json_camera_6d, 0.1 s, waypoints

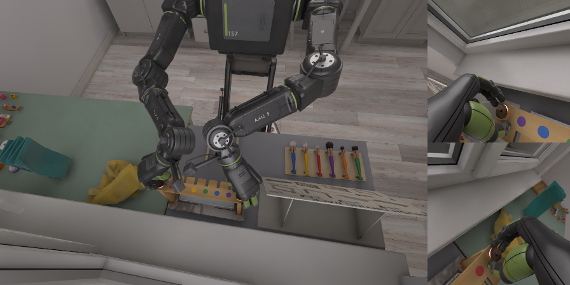R -167 125 699, 8 49 87, -98 20 -2, 19, tips 15 29 124, 25 63 126, 6 63 125, -10 43 56, -22 41 51. L 78 155 661, 9 49 87, -61 -66 43, 33, tips 15 -23 124, 24 -71 125, 6 -71 126, -10 -40 66, -21 -39 60. Base. Camera 871, -8 -49 -87
{"right": {"position": [-0.167, 0.125, 0.699], "rotation": [0.185, 0.850, -0.492, -0.979, 0.200, -0.023], "gripper": 0.019, "thumb": [0.015, 0.029, 0.124], "index": [0.025, 0.063, 0.126], "middle": [0.006, 0.063, 0.125], "ring": [-0.010, 0.043, 0.056], "little": [-0.022, 0.041, 0.051]}, "left": {"position": [0.078, 0.155, 0.661], "rotation": [-0.788, 0.567, -0.241, -0.610, -0.664, 0.432], "gripper": 0.033, "thumb": [0.015, -0.023, 0.124], "index": [0.024, -0.071, 0.125], "middle": [0.006, -0.071, 0.126], "ring": [-0.010, -0.040, 0.066], "little": [-0.021, -0.039, 0.060]}, "base": [0.000, 0.000, 0.000]}

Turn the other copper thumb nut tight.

{"right": {"position": [-0.167, 0.125, 0.698], "rotation": [0.196, 0.847, -0.495, -0.977, 0.211, -0.026], "gripper": 0.005, "thumb": [0.018, 0.042, 0.121], "index": [0.023, 0.055, 0.123], "middle": [0.005, 0.057, 0.123], "ring": [-0.010, 0.042, 0.056], "little": [-0.022, 0.042, 0.051]}, "left": {"position": [0.078, 0.155, 0.659], "rotation": [-0.788, 0.566, -0.240, -0.609, -0.664, 0.433], "gripper": 0.032, "thumb": [0.015, -0.023, 0.124], "index": [0.024, -0.070, 0.125], "middle": [0.006, -0.069, 0.126], "ring": [-0.010, -0.040, 0.066], "little": [-0.021, -0.039, 0.060]}, "base": [0.000, 0.000, 0.000]}
